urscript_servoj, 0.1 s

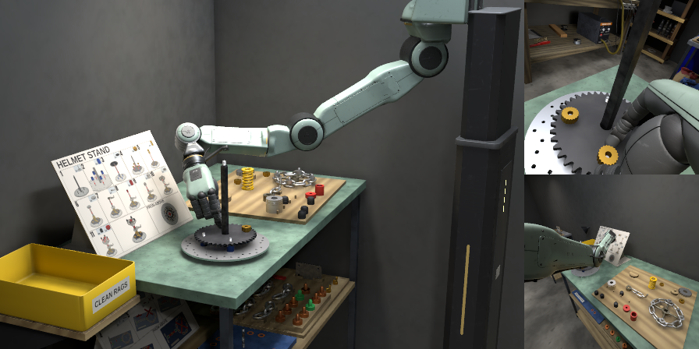R joints -36 53 42 43 -104 -68, 487 479 64, -32 -14 -94, -47 88 4, 11, tips 19 35 149, 21 76 150, 8 52 88, -14 48 79. Torso joints 627. Camera -607 2163 763, 48 -84 -27, -87 -49 0
servoj([-0.6364, 0.9196, 0.7394, 0.7508, -1.8209, -1.1820])
rq_move(231)
set_thumb([0.019, 0.035, 0.149])
set_index([0.021, 0.076, 0.150])
set_middle([0.008, 0.052, 0.088])
set_ring([-0.014, 0.048, 0.079])
set_torso([0.627])

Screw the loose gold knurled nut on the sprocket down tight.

servoj([-0.6225, 0.8240, 0.9331, 0.7692, -1.7942, -1.0193])
rq_move(255)
set_thumb([0.022, 0.059, 0.142])
set_index([0.025, 0.054, 0.143])
set_middle([0.008, 0.052, 0.084])
set_ring([-0.014, 0.048, 0.075])
